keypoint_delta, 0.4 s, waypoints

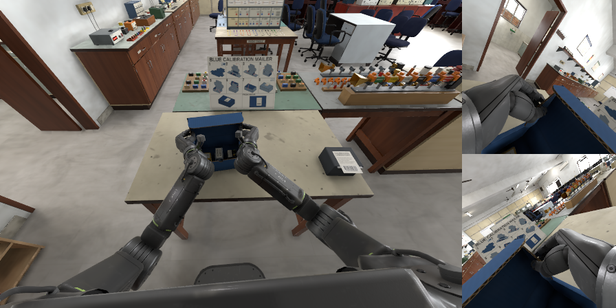R 46 420 497, -49 25 83, 86 -3 52, 2, tips 13 33 103, 18 48 107, 4 47 106, -11 42 102, -24 53 91. L -162 420 461, 16 25 95, 98 2 -17, 2, tips 12 -32 103, 19 -47 107, 4 -46 106, -11 -42 101, -23 -48 92. Base. Head -4 50. Camera 591, 0 77 64, 100 0 0

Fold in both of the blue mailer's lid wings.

R508550469491483497482482494t500507498i499485494m500490495r501498499l500500500 L505551468509483501519482501t501493498i498513495m500510494r500502499l500499500 B500500500
